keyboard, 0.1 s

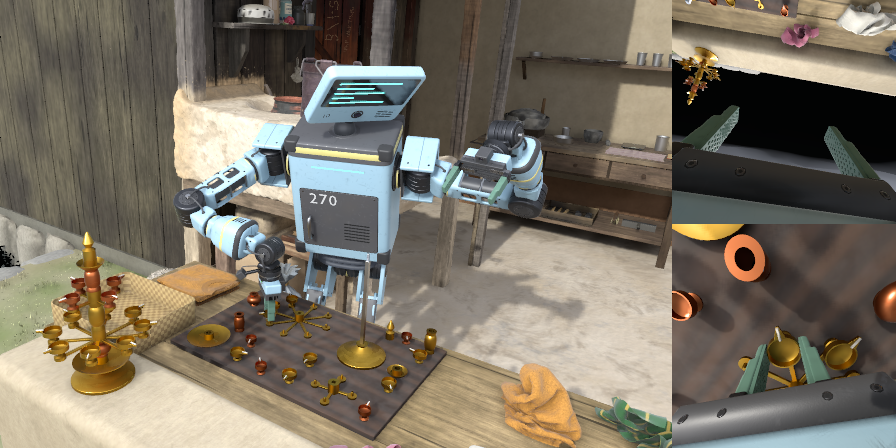R -165 844 1489, 0 100 1, -32 -1 95, 37. L 333 365 1257, -53 57 -63, 77 1 -64, 110. Base. Camera 900, 2 34 94, 100 -5 0

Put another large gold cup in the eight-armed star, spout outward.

R> f2 x37
